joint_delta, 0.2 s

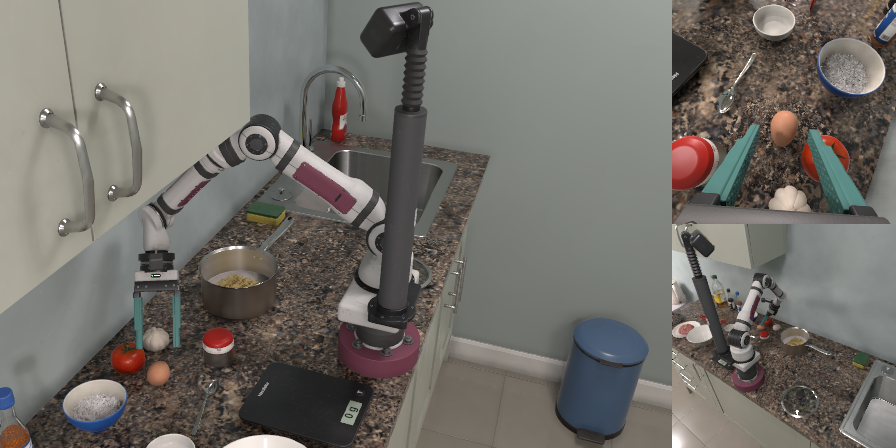R joints -12 49 88 21 70 30, 387 221 77, -25 52 -82, 90 44 0, 58. Camera -249 1157 949, 26 -84 -48, -95 -32 4

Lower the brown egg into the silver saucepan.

R495509502511487499497
